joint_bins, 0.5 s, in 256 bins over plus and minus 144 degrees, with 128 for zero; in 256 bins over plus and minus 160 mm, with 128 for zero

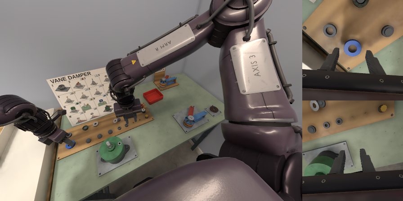R joints 131 19 -125 113 -57 28 10, 422 -66 136, -1 0 -100, -17 -99 0, 31. L joints 112 46 -127 97 -67 13 -86, 503 272 44, 0 -1 -100, -70 -72 0, 57. Torso joints 729. Base. Camera 128 -34 572, 62 -30 -72, -44 -90 0

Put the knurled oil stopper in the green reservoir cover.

121 136 126 124 123 122 76 72 128 128 128 128 128 128 128 132 128 128 128 128
